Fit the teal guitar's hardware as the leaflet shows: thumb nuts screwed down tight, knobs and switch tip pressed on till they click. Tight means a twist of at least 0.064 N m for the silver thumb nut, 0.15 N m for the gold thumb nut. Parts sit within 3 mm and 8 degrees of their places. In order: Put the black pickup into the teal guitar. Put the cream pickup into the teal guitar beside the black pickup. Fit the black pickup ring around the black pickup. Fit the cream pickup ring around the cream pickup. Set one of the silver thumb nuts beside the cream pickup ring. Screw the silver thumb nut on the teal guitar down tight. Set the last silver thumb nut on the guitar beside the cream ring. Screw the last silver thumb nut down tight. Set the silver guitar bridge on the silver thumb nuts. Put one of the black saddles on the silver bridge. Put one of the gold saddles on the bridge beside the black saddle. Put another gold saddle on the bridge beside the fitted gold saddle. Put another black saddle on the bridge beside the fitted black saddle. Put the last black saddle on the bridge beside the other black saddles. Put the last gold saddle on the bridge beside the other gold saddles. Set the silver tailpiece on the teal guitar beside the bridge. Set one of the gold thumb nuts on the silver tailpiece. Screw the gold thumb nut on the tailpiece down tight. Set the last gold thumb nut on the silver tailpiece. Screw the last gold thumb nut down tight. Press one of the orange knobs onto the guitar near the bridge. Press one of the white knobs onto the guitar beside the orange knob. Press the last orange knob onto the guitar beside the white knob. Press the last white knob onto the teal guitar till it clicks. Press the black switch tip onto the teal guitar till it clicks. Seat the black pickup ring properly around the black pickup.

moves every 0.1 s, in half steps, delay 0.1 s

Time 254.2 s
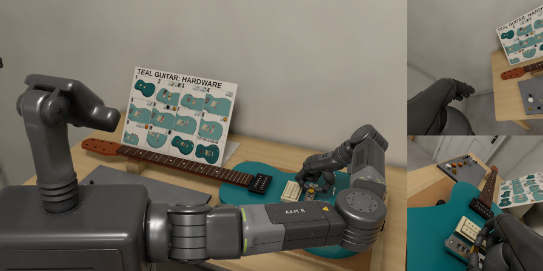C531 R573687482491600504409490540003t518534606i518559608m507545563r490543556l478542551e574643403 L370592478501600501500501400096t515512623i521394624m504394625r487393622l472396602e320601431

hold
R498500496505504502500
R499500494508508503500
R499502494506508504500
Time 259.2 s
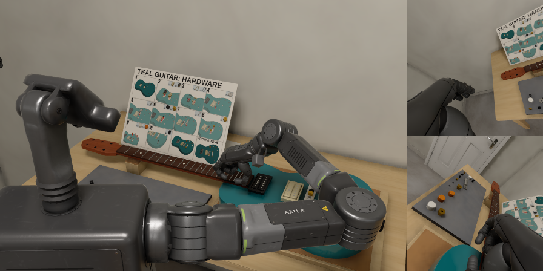C531 R516681485490599507410488542010t518529606i518565608m507543574r490540566l479539559e574642403 L369592478501600501500501400096t515512623i521394624m504394625r487393622l472396602e320601431

R386500504
R386498504
R387498506500500500500
R387498506
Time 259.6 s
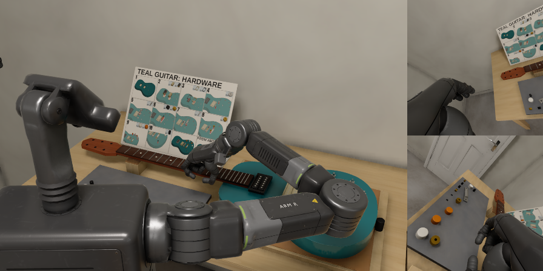C531 R491680486490599506410489542010t518529606i518565608m507543574r490540566l479539559e570647417 L369592478501600501500501400096t515512623i521394624m504394625r487393622l472396602e320601431

R386498504e455516586
R386498504500498500500e447512588
R387498506e440512587
R389498505
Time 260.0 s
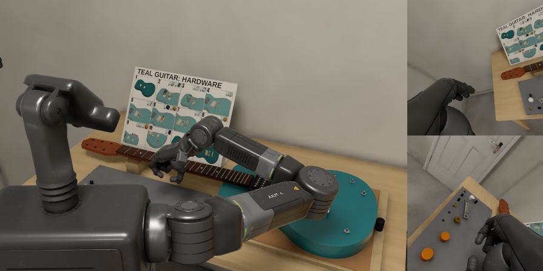C531 R468680488491599505409489541010t518529606i518565608m507543574r490540566l479539559e561651435 L369592478501600501500501400096t515512623i521394624m504394625r487393622l472396602e320601431

R388498504500500500500
R388498504
R389498505
R391502504500498500500
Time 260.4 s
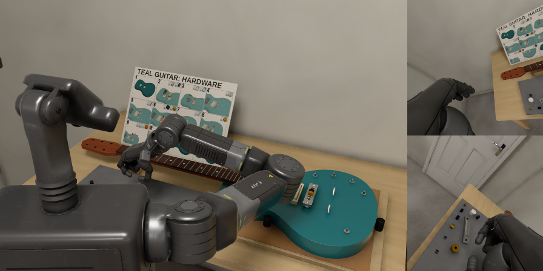C531 R445681489491599505409490541010t518529606i518565608m507543574r490540566l479539559e545654452 L369592478501600501500501400096t515512623i521394624m504394625r487393622l472396602e320601431

R395514504e413506554
R405532502e420514541
R434556501e445530520
R464572500e472542502
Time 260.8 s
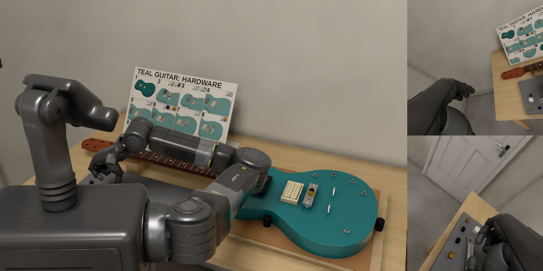C531 R424685490491600504409490540010t518529606i518565608m507543574r490540566l479539559e527656464 L369592478501600501500501400096t515512623i521394624m504394625r487393622l472396602e320601431

R491574500e493542490
R501564497e503536488
R504550498
R502536499
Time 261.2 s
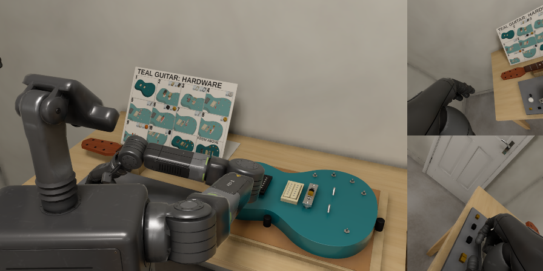C531 R421699490491600505409490540010t518529606i518565608m507543574r490540566l479539559e524663463 L369592478501600501500501400096t515512623i521394624m504394625r487393622l472396602e320601431

R502518499
hold
hold
hold
R502498499
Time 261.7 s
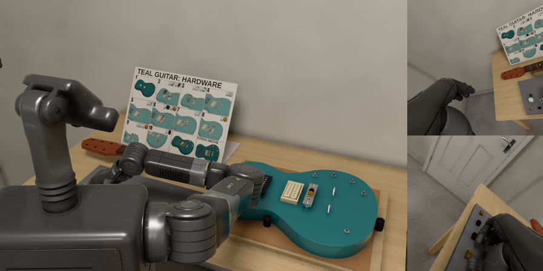C531 R421703491491599505409490540010t518529606i518565608m507543574r490540566l479539559e524666462 L369592478501600501500501400096t515512623i521394624m504394625r487393622l472396602e320601431

hold
R504502498498502501500
R505504497
R504510498
R502516499
R502518499
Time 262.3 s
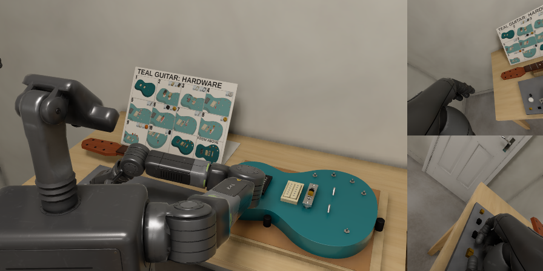C531 R422704491491600504409490541010t518529606i518565608m507543574r490540566l479539559e524667462 L369592478501600501500501400096t515512623i521394624m504394625r487393622l472396602e320601431

R502514499
R502508499
hold
hold
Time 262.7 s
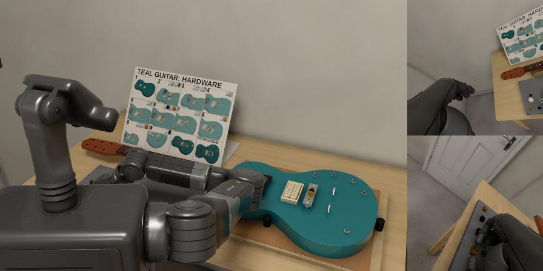C531 R421708491491599504409490541010t518529606i518565608m507543574r490540566l479539559e524669461 L369592478501600501500501400096t515512623i521394624m504394625r487393622l472396602e320601431

Rt500503500i500497500
Rt500505500i501495500
hold
Ri501495500
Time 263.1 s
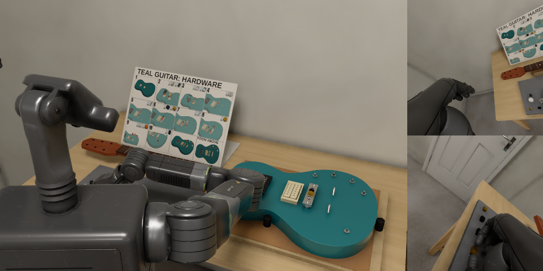C531 R421708491491599504409490541007t518531606i518563608m507543574r490540566l479539559e524669461 L369592478501600501500501400096t515512623i521394624m504394625r487393622l472396602e320601431

Rt500497500i500495500
Rt500497500i499500500
Rt500500499i500499498m500500499
Rt501504499i501497498m500500497r500500497l501500498
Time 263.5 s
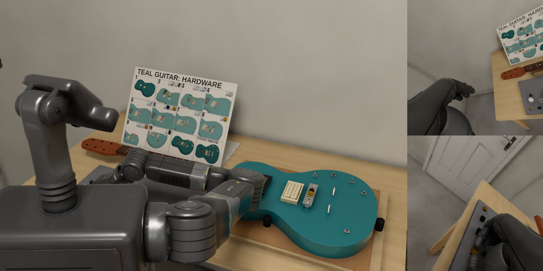C531 R421708491491599504409490541005t518531606i518558608m507543574r490540566l479539559e524669461 L369592478501600501500501400096t515512623i521394624m504394625r487393622l472396602e320601431

Rt500506498i501494497
R504498498501500502500i501495498m500500497r500500497l501500497
Rt500505499i501494498m500500497r500500497l501500497
Rm500500497
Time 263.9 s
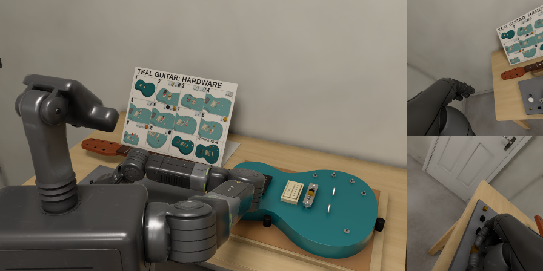C531 R422708491491599504409490541003t518533605i518559607m507543571r490540563l479539557e524669461 L369592478501600501500501400096t515512623i521394624m504394625r487393622l472396602e320601431

R501496497m500500497r500500497l500500498
R501494497m500500497r500500497l500500498
R501488497
R502482499t501505497m500500497r500501498l500501498
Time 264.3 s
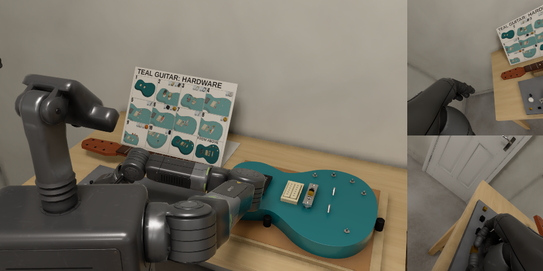C531 R422707491490599504409490541002t518533606i519558608m507543567r490540559l479539554e524669461 L369592478501600501500501400096t515512623i521394624m504394625r487393622l472396602e320601431

R502478499
R501476497
R501474497t500505497m500501498r500501499l500501499
R501480497
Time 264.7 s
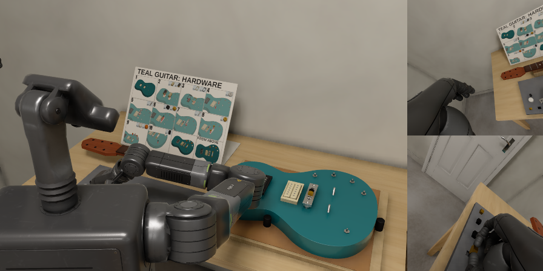C531 R422703491490599504409489541002t518533606i519558608m507543565r490541558l479540552e524667461 L369592478501600501500501400096t515512623i521394624m504394625r487393622l472396602e320601431

hold
Rm500501499r499501499l500501499
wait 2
R502498499
hold
R504498498
R505498497
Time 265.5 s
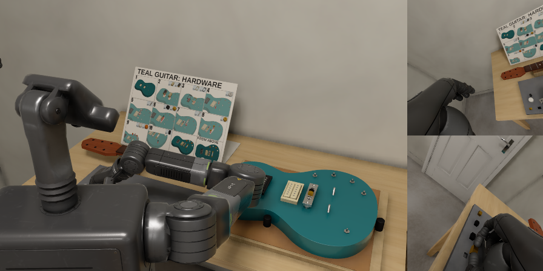C531 R422702491490599504409489541003t518534606i519558608m507545562r490542556l478542551e524666462 L369592478501600501500501400096t515512623i521394624m504394625r487393622l472396602e320601431

hold
hold
R502498499
hold
R502486499
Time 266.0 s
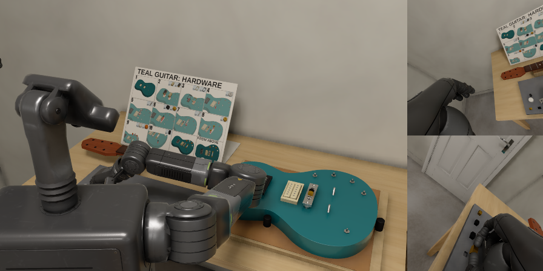C531 R422702491490599504409489541003t518534606i519558608m507545562r490542556l478542551e525666462 L369592478501600501500501400096t515512623i521394624m504394625r487393622l472396602e320601431

R501464497
R504436498
R510416497
R531412496
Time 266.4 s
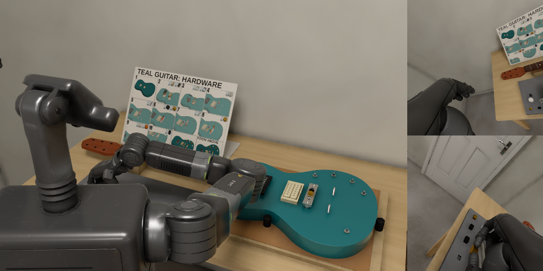C531 R422696491490599504409489541003t518534606i519558608m507545562r490542556l478542551e525663463 L369592478501600501500501400096t515512623i521394624m504394625r487393622l472396602e320601431

R562426494e549454487
R590450492
R607474492
R613494489
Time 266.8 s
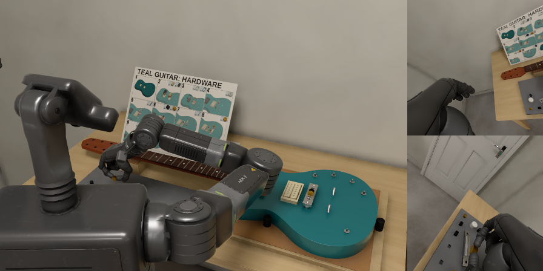C531 R433681490490599505409489541003t518534606i519558608m507545562r490542556l478542551e534654460 L369592478501600501500501400096t515512623i521394624m504394625r487393622l472396602e320601431

R614500491499498498500
R613500489499498498500
R611498490
R611498490
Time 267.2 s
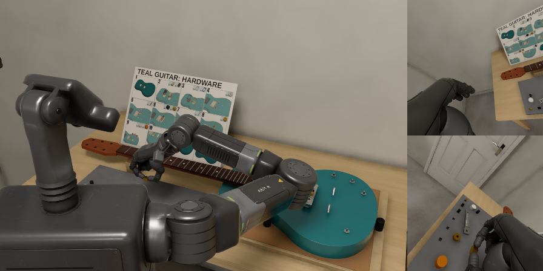C531 R456680488490599504409489540003t518534606i519558608m507545562r490542556l478542551e551654446 L369592478501600501500501400096t515512623i521394624m504394625r487393622l472396602e320601431

R611498490e564480413
R611498490e557476412
R614498491
R614498491
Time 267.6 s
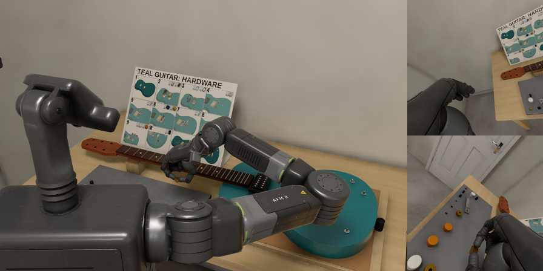C531 R481680486490599504409489540003t518534606i519558608m507545562r490542556l478542551e565650429 L369592478501600501500501400096t515512623i521394624m504394625r487393622l472396602e320601431

R611498490
R611498490499498498500
R612500492
R610498493
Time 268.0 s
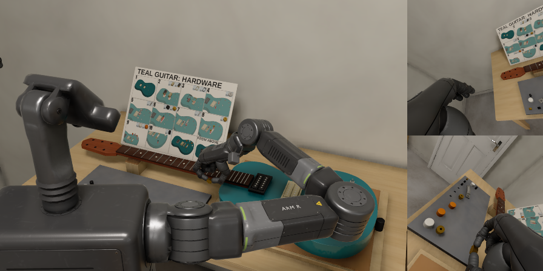C531 R504680484491599504409490540003t518534606i519558608m507545562r490542556l478542551e572646412 L369592478501600501500501400096t515512623i521394624m504394625r487393622l472396602e320601431

R610498493
R609498491
R611498490
R611498490
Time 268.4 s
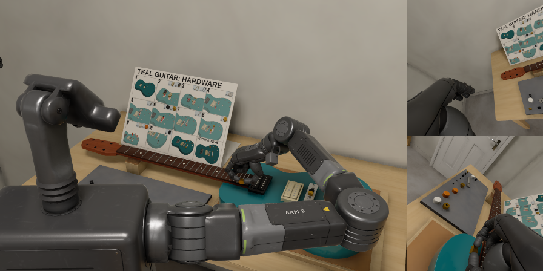C531 R524680483490599504409490540003t518534606i519558608m507545562r490542556l478542551e574641401 L369592478501600501500501400096t515512623i521394624m504394625r487393622l472396602e320601431

R612498492
R610500493
R610498493
R603500492
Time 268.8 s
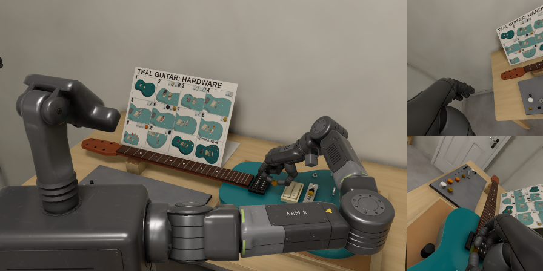C531 R547680481490599504409490540003t518534606i519558608m507545562r490542556l478542551e574639397 L369592478501600501500501400096t515512623i521394624m504394625r487393622l472396602e320601431

R597502493
R580510494499498498500
R563520496
R538528497
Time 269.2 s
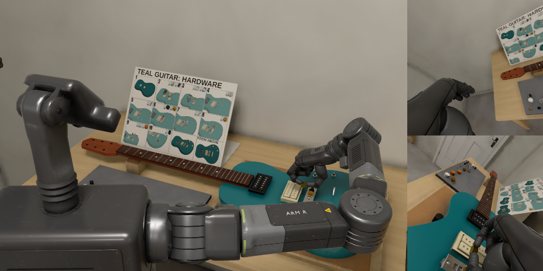C531 R567681480490599504409489539003t518534606i519558608m507545562r490542556l478542551e574640399 L370592478501600501500501400096t515512623i521394624m504394625r487393622l472396602e320601431

R519530497
R504522498
hold
R497500499
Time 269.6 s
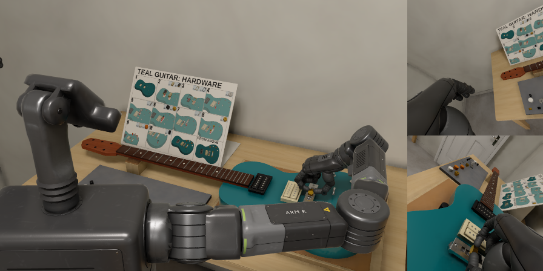C531 R573687479491599504408490539003t518534606i519558608m507545562r490542556l478542551e574641400 L370592478501600501500501400096t515512623i521394624m504394625r487393622l472396602e320601431

hold
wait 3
R494498501
hold
hold
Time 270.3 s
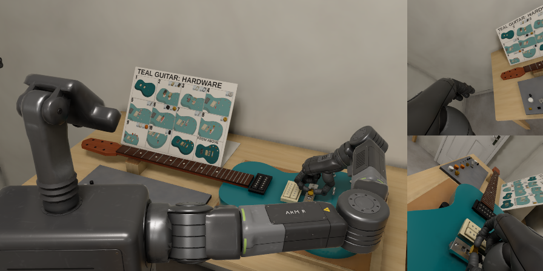C531 R573687479491600504408490539003t518534606i519558608m507545562r490542556l478542551e574641400 L370592478501600501500501400096t515512623i521394624m504394625r487393622l472396602e320601431

hold
R498498496502504499500
R498498496506508499500
R497498495508508498500
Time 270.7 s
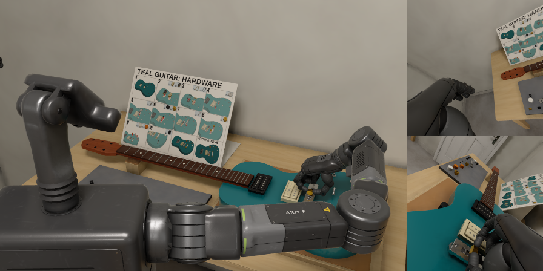C531 R572688479491600505409490540003t518534606i519558608m507545562r490542556l478542551e574641400 L370592478501600501500501400096t515512623i521394624m504394625r487393622l472396602e320601431

R497498495506508499500
R498500496504504500500
R497504499
R498504501
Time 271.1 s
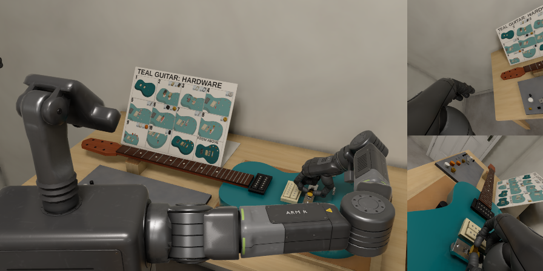C531 R572688479492599509411489544003t518534606i519558608m507545562r490542556l478542551e574638395 L370592478501600501500501400096t515512623i521394624m504394625r487393622l472396602e320601431

R498502501
R498502501
R498502501
R498504501
